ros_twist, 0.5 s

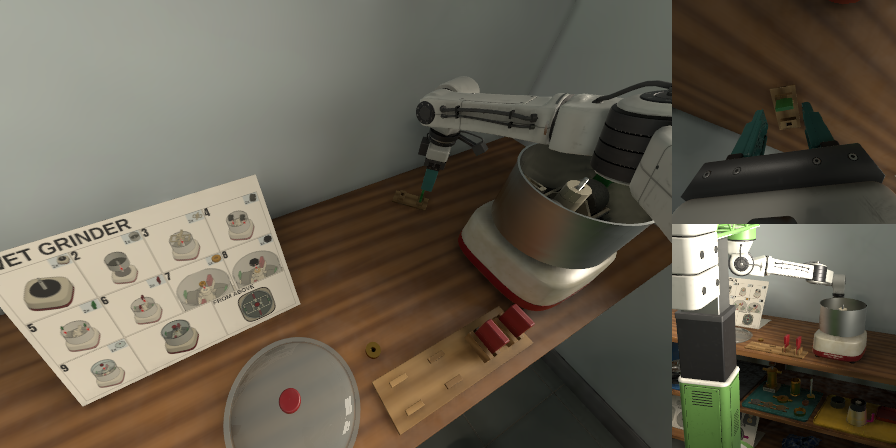R 810 -430 896, 0 0 -100, -48 88 0, 50. Base. Camera 503 146 1401, 51 -41 -75, -63 -78 0

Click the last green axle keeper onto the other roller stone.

twist: {linear: {x: 0.003, y: -0.001, z: -0.076}, angular: {x: 0.00, y: 0.00, z: 0.00}}
gripper: {position: 0.050}
cmd_vel: {linear: {x: 0.000, y: 0.000}, angular: {z: 0.000}}
